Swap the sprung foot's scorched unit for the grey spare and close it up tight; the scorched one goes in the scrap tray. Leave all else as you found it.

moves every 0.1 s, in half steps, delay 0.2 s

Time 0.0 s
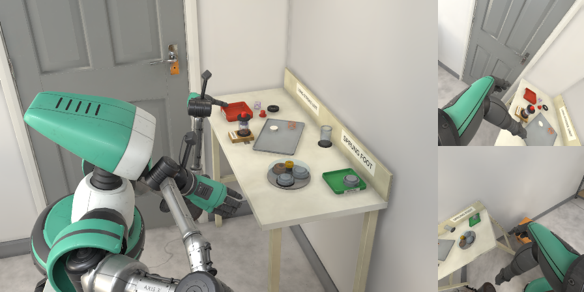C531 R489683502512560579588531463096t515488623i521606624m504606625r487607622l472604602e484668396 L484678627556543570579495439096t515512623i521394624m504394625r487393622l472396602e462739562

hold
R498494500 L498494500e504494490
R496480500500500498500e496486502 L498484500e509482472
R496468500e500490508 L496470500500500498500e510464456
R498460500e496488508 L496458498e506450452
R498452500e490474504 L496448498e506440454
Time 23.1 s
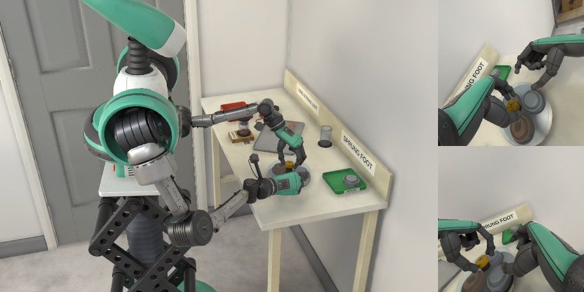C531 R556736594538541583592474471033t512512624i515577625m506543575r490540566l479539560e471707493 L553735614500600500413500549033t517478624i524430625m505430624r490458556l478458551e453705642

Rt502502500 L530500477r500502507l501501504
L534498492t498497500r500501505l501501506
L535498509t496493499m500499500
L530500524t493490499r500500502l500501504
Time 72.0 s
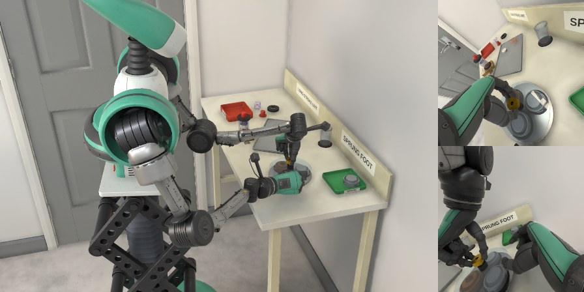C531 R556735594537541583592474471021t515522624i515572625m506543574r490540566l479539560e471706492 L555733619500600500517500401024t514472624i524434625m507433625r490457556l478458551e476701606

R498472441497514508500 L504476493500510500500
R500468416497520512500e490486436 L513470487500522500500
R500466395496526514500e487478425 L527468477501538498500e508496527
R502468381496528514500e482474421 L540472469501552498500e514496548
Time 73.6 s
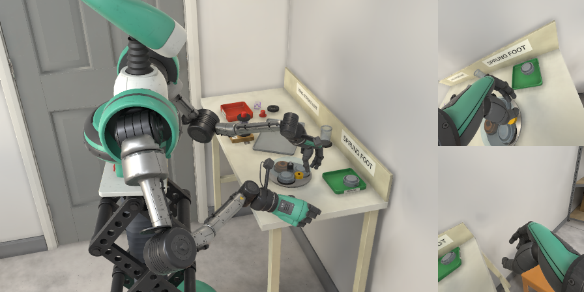C531 R557725534556560558575495434021t515522624i515572625m506543574r490540566l479539560e462691455 L569728597500600500422500437020t515470624i524436625m506436625r490460566l479461559e477700623

L475498517500538500500i500490500
L469500518500546500500
L471500519498544499500
L477502513497534501500
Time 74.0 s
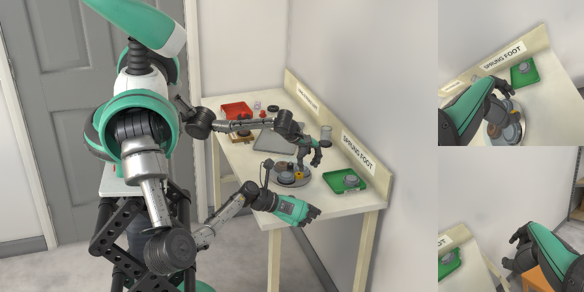C531 R557725534556560558575495434021t515522624i515572625m506543574r490540566l479539560e462691455 L565728599500600501410501456044t515482625i524423625m506424625r490460566l479461559e471701634

L486502507499522502500
L493502503500512500500
hold
hold
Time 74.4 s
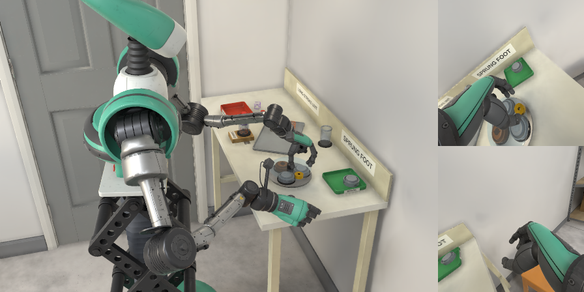C531 R557725534556560558575494434021t515522624i515572625m506543574r490540566l479539560e462691455 L561728602500600500403500476046t515484624i524423625m506423625r490460566l479461559e467701640

hold
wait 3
L497510505t500498500
L494522508t500493499i500503500m500503500r500500499l500500499
L494532513t500497500i500502500m500502500r500500501l500500501
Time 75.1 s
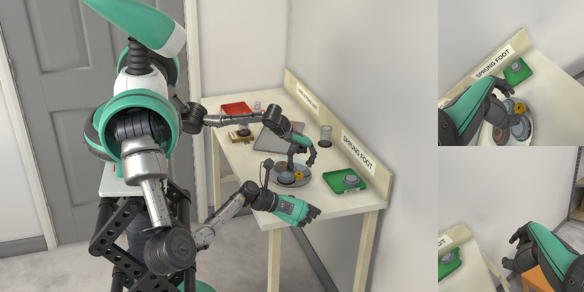C531 R557725534556560558575495434021t515522624i515572625m506543574r490540566l479539560e462691455 L561728602500600500403500477046t515484624i524423625m506423625r490460566l479461559e466701640

L496536509t500496500i500502500m500502500r500499500l501500500
L497534505t501489498i499506499m500506499r500499498l500500498
L497528501t500498500i500501500m500501500r500500499l500500499
L498520499t500503500r500501501l500500501
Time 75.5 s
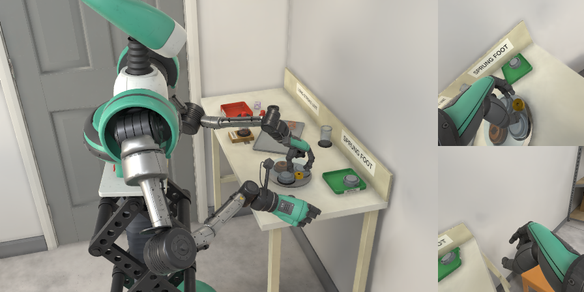C531 R557725534556560558575495434021t515522624i515572625m506543574r490540566l479539560e462691455 L560735604500600500403500477039t515479624i524425625m506425625r490460566l479461560e463702641

L500512500l500500501
L500508500r500500501
hold
hold
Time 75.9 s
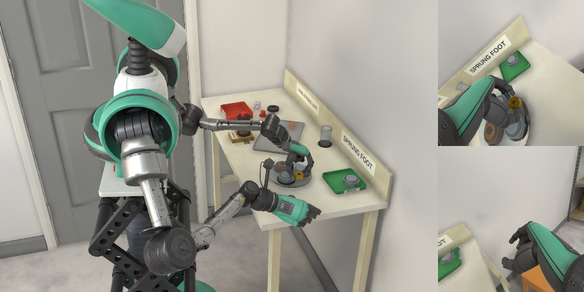C531 R557725534556560558575495434021t515522624i515572625m506543574r490540566l479539560e462691455 L560739604500600500403500478038t515479624i524426625m506426625r490460566l479461560e462703641

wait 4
Lt500495500i500505500m500505500
Lt500490500i500511500m500510500
L498500499500498500500t500495500i500502500m500502500
Lt501488498i499505499m500505499r500500497l501500498
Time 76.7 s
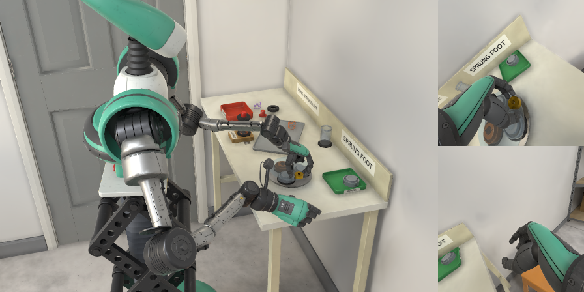C531 R557725534556560558575495434021t515522624i515572625m506543574r490540566l479539560e462691455 L560739604500600500403500477035t515478624i524428625m506428625r490460566l478461559e462703641

L499500497t502481495i499508498m500506497
L501498498500502500500t502481494i499511497m500509497r500500497l501500497
Lt502482494i499513497m500509497r500500497
Lt502482494m499510497r500500497l501500498
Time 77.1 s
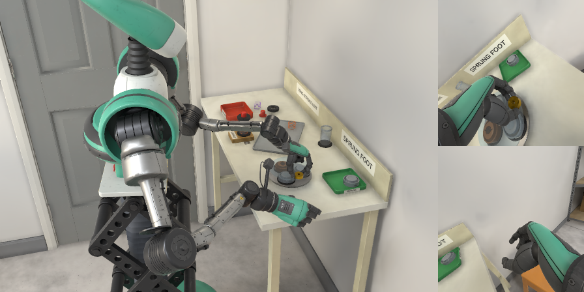C531 R557725534556560558575495434021t515522624i515572625m506543574r490540566l479539560e462691455 L559739603500600500403500477025t515471624i524431625m506433625r490460564l479461558e462703641

L500496500m499509497r500500497l500500498
L500490500t501488497i498509498m500506499r500500497l500500498
L499480497500502500500l500500498
L498476492500506500500t501487497r500499497l500499498
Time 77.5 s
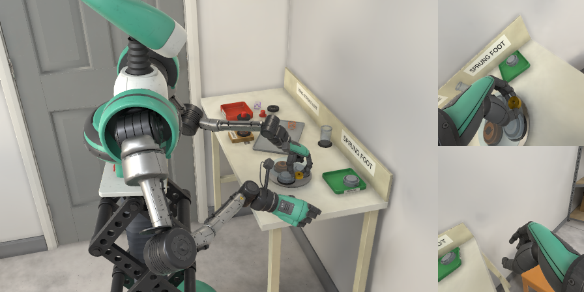C531 R557725534556560558575495434021t515522624i515572625m506543574r490540566l479539560e462691455 L560738603500600500403500478024t515472624i524432625m506434625r490460560l479461555e462703641

L498480477500514500500l500499498
L499490458500524500500
L497508436500538500500t502484495m499506497r499499499l500499499
L497526421500548500500t502482494i499510497m499507497l500499499e515494495
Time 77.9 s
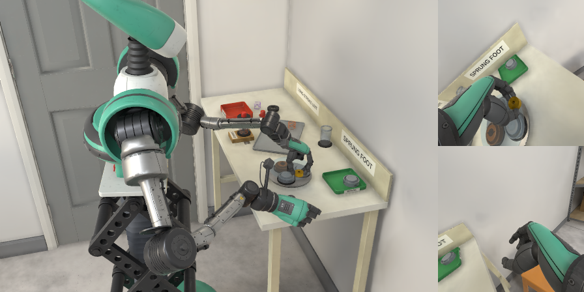C531 R557725534556560558575495434021t515522624i515572625m506543574r490540566l479539560e462691455 L559735600500600500401500484025t515472624i523432625m507434625r490459557l479460552e463703641

L495534420498548499500t502484495m499506497r500499499
L497532428498544499500t502482495i499511497m500507497r500499499l500499499
L496524447497532501500t502480494i499512497m500508497r500498499
L498516467497520501500
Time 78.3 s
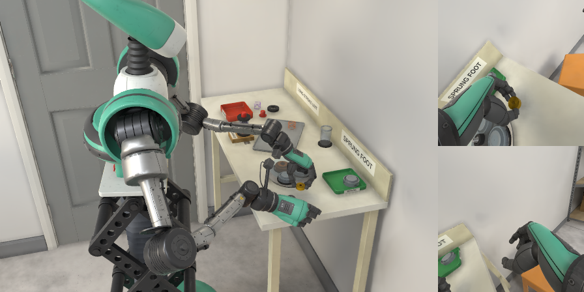C531 R557725534556560558575495434021t515522624i515572625m506543574r490540566l479539560e462691455 L559740585500600500401500516024t515472624i524432625m506434625r490459557l478459551e466702640

L499508483500510500500
L500502493t501487497i498508498m500504499
L499500497
L498500499498500499500m500505498
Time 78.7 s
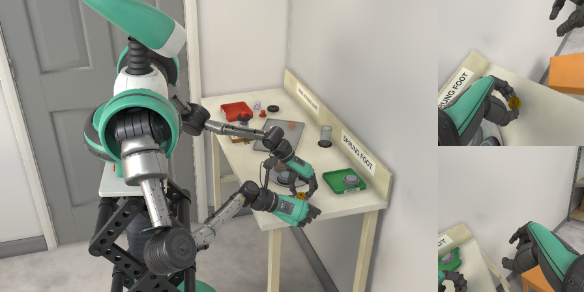C531 R557725534556560558575495434021t515522624i515572625m506543574r490540566l479539560e462691455 L558743579500600500404500529024t515472624i524432625m506434625r490457556l478458551e468702638

Lt502486496
hold
L501500503
L502506504
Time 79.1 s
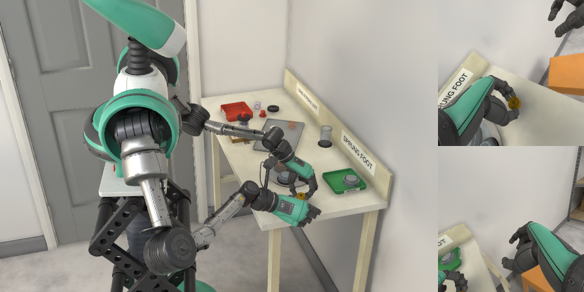C531 R557725534556560558575495434021t515522624i515572625m506543574r490540566l479539560e462691455 L558743578500600500404500529024t515472624i523432625m506434625r490457556l478458551e468702638

L503512507
L501518506
L502520504
L502518501
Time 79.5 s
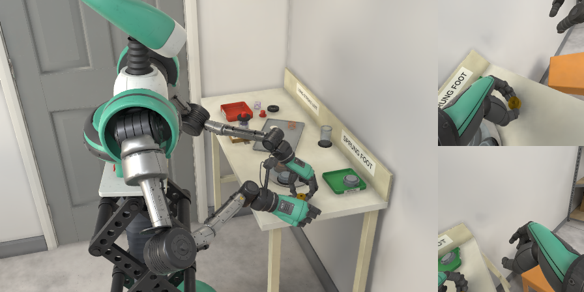C531 R557725534556560558575495434021t515522624i515572625m506543574r490540566l479539560e462691455 L559745579500600500404500529024t515472624i523432625m506434625r490457556l478458551e468702638

L500512500
hold
hold
Rt500497500i500503500 Lt501489497i500507498m500504498
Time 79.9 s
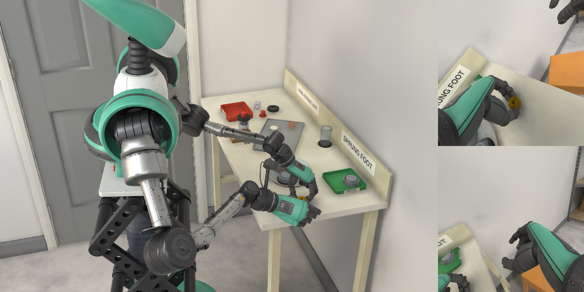C531 R557725534556560558575495434021t515522624i515572625m506543574r490540566l479539560e462691455 L559748579500600500404500529024t515472624i523432625m506434625r490457556l478458551e467702637

R500500500500498500500t500495500i500505500 Lt500496499i500502499m500501499
Ri500504500 Lt500501500i500499500m500499500
R500496500500498500500 L500498500t500502500i499499500m500499500
R502482504500498500500 L500494500t500502500i499498500m500499500
R506464509499496502500 L500488500t500502500i500498500m500498500
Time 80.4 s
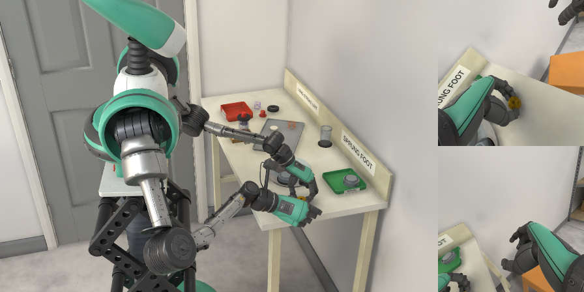C531 R557725534555560558575495434028t515517624i515577625m506543574r490540566l479539560e462691455 L559748579500600500404500529027t515473624i524430625m506433625r490457556l478458551e467702637

R517436521499492502500 L499478502500494500500t500506500i500495500m500494500r500501501l500501501
R526412534498488503500 L498470503500486500500t500507500i500495500m500493500r500501502
R535398552498486503500e567484518 L491466506502468501500r500502506l501502505
R541394565497484505500 L482464512502448501500r500501504l501501503
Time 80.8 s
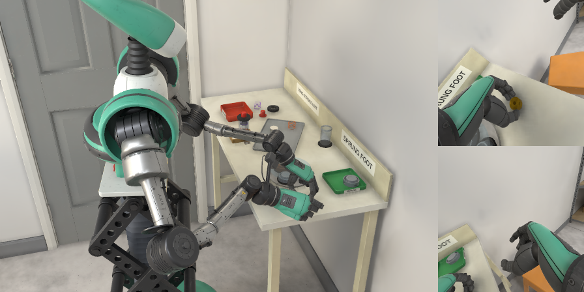C531 R558718536553561559577495436028t515517624i515577625m506543574r490540566l479539560e464689454 L559746579500600500404500528032t515476624i523428625m506430625r490457556l478458551e467702637

R545402580497482505500 L467464524499428502500t500502500r500501507l501501506
R545412592497480505500 L453462538497416501500i501500500
R539430605498482503500e584488579 L436460556497414501500r500501504l500501504
R533448613496482502500 L427456571497420498500l500500502
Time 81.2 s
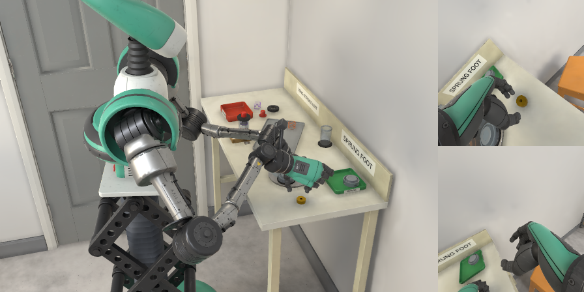C531 R566698548544563564584496446028t515517624i515577625m506543574r490540566l479539560e479687461 L555739582500600499400500494042t515481624i523424625m506425625r490459562l479460555e464705634

R517476619496482502500 L421458587492428494500r500500501l500500501e437514516
R501502623496482502500 L423464598489436491500e427510531
R484532619496482502500 L433470609486444486500e417504539
R471554613496482502500 L446476615482450481500e406496541
